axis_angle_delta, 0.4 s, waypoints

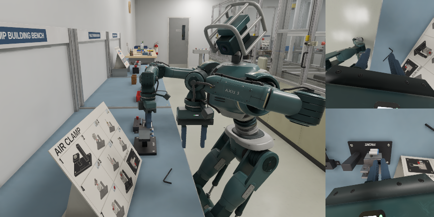R 464 30 130, 1 0 -100, -1 100 0, 8. L 382 358 180, 1 0 -100, 98 -21 1, 50. Base. Camera 661 1001 517, -25 -92 -30, -97 26 0

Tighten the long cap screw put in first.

right position: 0.0 0.1 0.0; rotation: 0.00 0.00 -1.00 55.0; gripper: 0.0
left position: 0.0 0.0 0.0
base: 0.0 0.0 0.0
